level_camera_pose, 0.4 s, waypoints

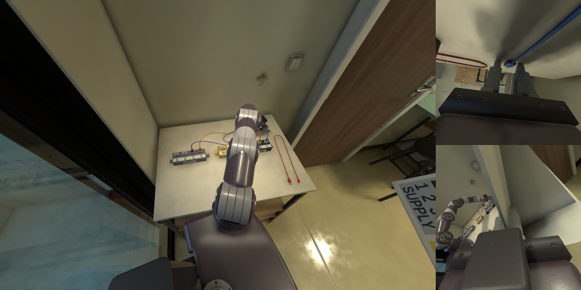R 584 413 -145, 10 22 97, 85 49 -20, 7. L 320 728 700, 70 71 10, -14 0 99, 28. Base. Head 70 52. Camera 746, 0 79 62, 100 0 0
R646603214510522597585549480007 L580682425570571510486500599028 B500500500 E500500

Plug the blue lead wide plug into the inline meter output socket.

R646603214511521597585549480000 L580682425570571509486500599000
